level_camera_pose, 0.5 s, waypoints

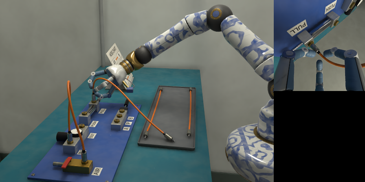R -171 410 1140, -78 49 -38, -38 -86 -33, 24, tips 0 -20 133, 18 10 132, -17 10 133. Base. Camera 497, 0 34 94, 100 0 0
R457603535422549462462414467024t500500500i500500500m500500500 B500500500

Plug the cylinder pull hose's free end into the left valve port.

R467598538422551464459415468025m500501500
